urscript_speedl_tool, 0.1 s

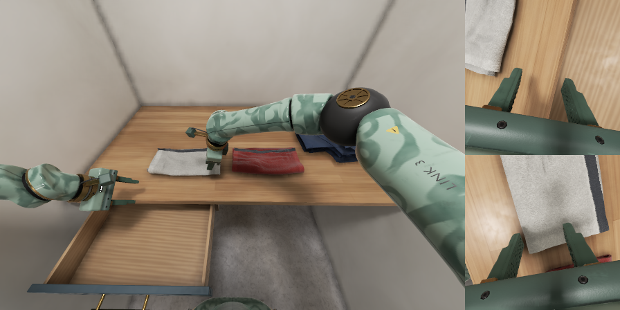R -86 449 408, -27 94 23, 0 -24 97, 54. L -334 455 272, 35 83 43, -1 46 -89, 54. Base. Head 0 46. Camera 1326, 0 72 70, 100 0 0

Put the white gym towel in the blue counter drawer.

speedl(in_tool([-0.003, -0.009, 0.024, 0.08, -0.05, 0.00]), a=5) # right
rq_move(130) # right
speedl(in_tool([-0.012, -0.140, 0.051, -0.22, -0.10, -0.11]), a=5) # left
rq_move(131) # left
set_base([0.000, 0.000, 0.00])
set_head([0.00, 0.00])
